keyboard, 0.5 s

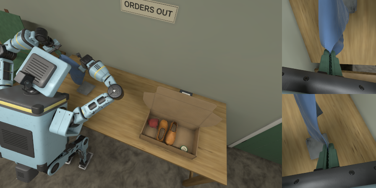R -418 802 853, -38 80 47, 52 -23 82, 2. L -617 727 929, 11 96 27, -69 27 -67, 3. Base. Camera 1071, 5 79 61, 100 -6 0

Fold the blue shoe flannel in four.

R> r26 s16 k5 q6 l6 x2 L> a14 f8 s20 k5 q12 l3 x3
